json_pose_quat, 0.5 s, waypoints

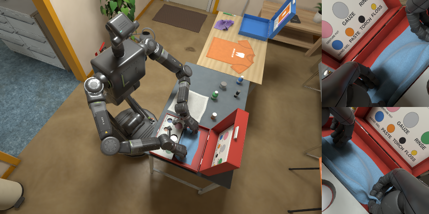R 558 -93 787, 0 1 -100, 86 50 0, 7, tips 16 38 122, 21 59 124, 4 61 124, -13 58 122, -28 60 109. L 525 79 782, 1 1 -100, -100 -3 -1, 34, tips 15 -23 124, 21 -71 125, 4 -71 125, -12 -72 122, -28 -74 109. Base. Camera 657 -475 1949, -30 43 -85, 78 62 3
{"right": {"position": [0.558, -0.093, 0.787], "rotation": [0.002, -0.498, -0.867, -0.004], "gripper": 0.007, "thumb": [0.016, 0.038, 0.122], "index": [0.021, 0.059, 0.124], "middle": [0.004, 0.061, 0.124], "ring": [-0.013, 0.058, 0.122], "little": [-0.028, 0.060, 0.109]}, "left": {"position": [0.525, 0.079, 0.782], "rotation": [0.004, -0.718, 0.696, -0.001], "gripper": 0.034, "thumb": [0.015, -0.023, 0.124], "index": [0.021, -0.071, 0.125], "middle": [0.004, -0.071, 0.125], "ring": [-0.012, -0.072, 0.122], "little": [-0.028, -0.074, 0.109]}, "base": [0.000, 0.000, 0.000]}

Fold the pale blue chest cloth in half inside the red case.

{"right": {"gripper": 0.002, "thumb": [0.016, 0.041, 0.121], "index": [0.021, 0.057, 0.123], "middle": [0.004, 0.058, 0.124], "ring": [-0.013, 0.056, 0.122], "little": [-0.027, 0.059, 0.109]}, "left": {"position": [0.535, 0.082, 0.781], "rotation": [0.006, -0.721, 0.693, -0.003], "gripper": 0.036, "thumb": [0.016, -0.020, 0.125], "middle": [0.004, -0.072, 0.125], "ring": [-0.012, -0.071, 0.122]}}
